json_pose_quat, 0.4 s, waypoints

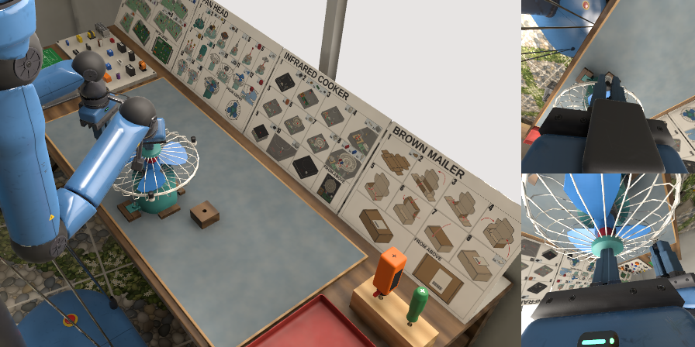R 383 -5 218, 28 46 -84, -86 51 -1, 0. L 318 117 179, 0 0 -100, 86 50 0, 12. Base. Camera -65 -974 1131, 46 55 -70, 78 -62 3
{"right": {"position": [0.383, -0.005, 0.218], "rotation": [0.247, -0.476, 0.832, 0.138], "gripper": 0.000}, "left": {"position": [0.318, 0.117, 0.179], "rotation": [0.000, 0.499, 0.867, -0.003], "gripper": 0.012}, "base": [0.000, 0.000, 0.000]}

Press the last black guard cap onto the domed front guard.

{"right": {"position": [0.382, -0.006, 0.207], "rotation": [0.238, -0.477, 0.835, 0.136]}, "left": {"position": [0.319, 0.117, 0.168], "rotation": [-0.004, 0.503, 0.864, 0.000], "gripper": 0.000}}
